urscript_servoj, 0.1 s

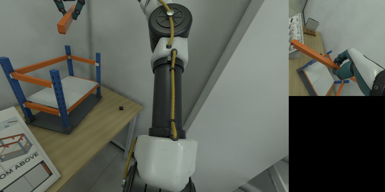R joints 3 134 43 -15 85 116, 474 -499 530, 19 -7 -98, 84 53 12, 9, tips 14 34 124, 25 57 126, 6 58 125, -10 41 58, -21 39 54. Torso joints 185. Base. Head -76 29. Camera 114 -94 555, 10 -84 -53, -95 -24 20
servoj([0.0453, 2.3317, 0.7539, -0.2598, 1.4839, 2.0308])
rq_move(232)
set_thumb([0.014, 0.034, 0.124])
set_index([0.025, 0.057, 0.126])
set_middle([0.006, 0.058, 0.125])
set_ring([-0.010, 0.041, 0.058])
set_little([-0.021, 0.039, 0.054])
set_torso([0.185])
set_base([0.000, 0.000, 0.0000])
set_head([-1.3344, 0.5130])

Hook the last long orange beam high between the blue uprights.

servoj([0.0098, 2.2852, 0.7868, -0.3758, 1.3619, 2.1528])
rq_move(255)
set_thumb([0.017, 0.053, 0.116])
set_index([0.022, 0.047, 0.123])
set_middle([0.005, 0.049, 0.121])
set_little([-0.020, 0.038, 0.054])
set_base([0.000, 0.000, -0.0007])
